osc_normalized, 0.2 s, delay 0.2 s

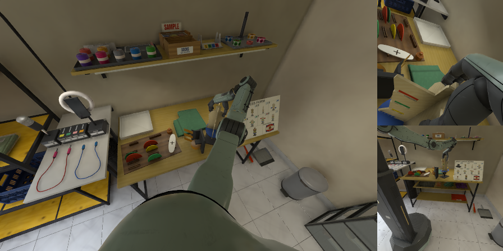R 711 -336 1089, 0 0 -100, 57 82 0, 68, tips 28 13 149, 24 100 150, 5 99 150, -16 101 146. Base. Head -11 48. Camera 107 -16 1673, 66 -13 -74, -19 -98 0

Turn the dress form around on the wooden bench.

[-0.002, -0.003, -0.005, 0.001, 0.001, -0.094, -0.15, 0.000, 0.000, 0.000, 0.000, 0.000, 0.000, 0.000, 0.000, 0.000, 0.000, 0.000, 0.000, 0.000, 0.000, 0.000, 0.000, 0.000]
